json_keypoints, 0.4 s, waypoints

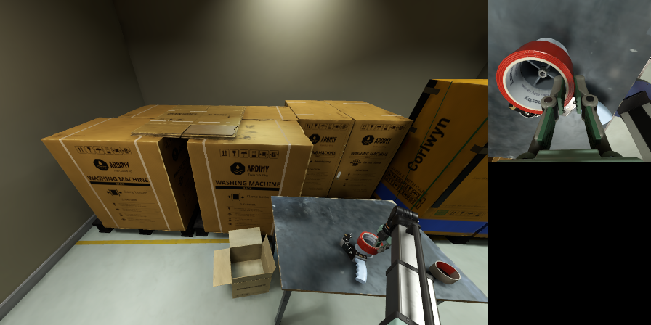R 809 97 104, 0 0 -100, -55 -84 0, 12. Base. Camera 17 234 885, 59 61 -53, 72 -70 0
{"arm": {"points": [809.3, 96.3, 223.9, 817.7, 110.0, 103.8, 800.2, 83.0, 103.9]}, "base": [0.0, 0.0, 0.000]}

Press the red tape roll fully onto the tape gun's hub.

{"arm": {"points": [809.1, 96.2, 212.6, 814.4, 104.9, 92.6, 803.5, 88.1, 92.6]}, "base": [0.0, 0.1, 0.000]}
